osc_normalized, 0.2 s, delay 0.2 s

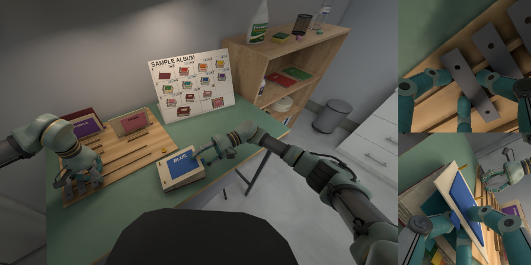R 439 41 59, -42 87 -25, 70 48 52, 2, tips 0 -8 146, 10 6 147, -6 2 146. L 369 407 25, 0 0 -100, -50 86 0, 34, tips 0 24 147, 22 -13 147, -21 -13 147. Base. Camera 106 6 559, 68 4 -73, 5 -100 0

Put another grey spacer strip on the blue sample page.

[0.002, -0.002, -0.006, -0.008, -0.006, 0.000, 1.00, 0.000, -0.037, 0.017, 0.045, 0.046, 0.029, -0.040, 0.015, 0.023, 0.000, 0.000, 0.000, 0.000, 0.000, 0.000, 0.76, 0.000, -0.039, -0.010, -0.004, 0.000, -0.011, 0.041, 0.023, -0.011, 0.000, 0.000, 0.000]
